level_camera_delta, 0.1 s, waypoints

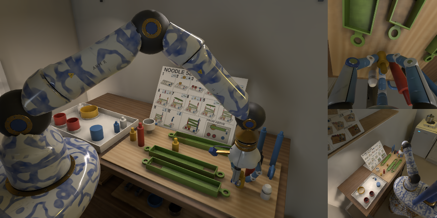R 249 509 522, 11 98 14, 64 -18 75, 22, tips 0 -19 146, 16 10 146, -17 9 146. Base. Camera 554, 0 44 90, 100 0 0

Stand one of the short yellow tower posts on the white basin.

R499443500500499500485t500514493i482490489m519489489 B500500500
